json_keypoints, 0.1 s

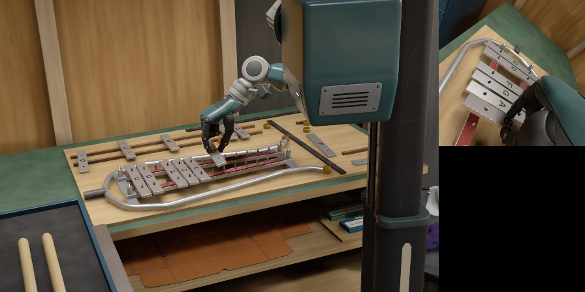R 222 -420 83, 12 3 -99, 97 20 12, 5, tips 15 34 123, 15 62 125, 6 45 62, -10 43 56, -22 42 51. Base. Camera 330 1115 692, -7 -93 -37, -99 10 -5
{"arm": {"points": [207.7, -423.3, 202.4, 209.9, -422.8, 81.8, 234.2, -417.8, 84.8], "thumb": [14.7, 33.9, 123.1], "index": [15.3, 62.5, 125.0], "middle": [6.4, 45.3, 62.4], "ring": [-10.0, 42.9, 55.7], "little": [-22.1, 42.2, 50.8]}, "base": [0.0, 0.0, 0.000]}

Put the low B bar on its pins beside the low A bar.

{"arm": {"points": [229.1, -419.4, 186.9, 233.6, -416.8, 66.6, 252.8, -411.9, 69.1], "thumb": [14.1, 44.3, 119.9], "index": [17.4, 48.6, 120.1], "middle": [6.4, 45.4, 62.6], "ring": [-10.1, 43.0, 55.4], "little": [-21.7, 42.2, 50.9]}}
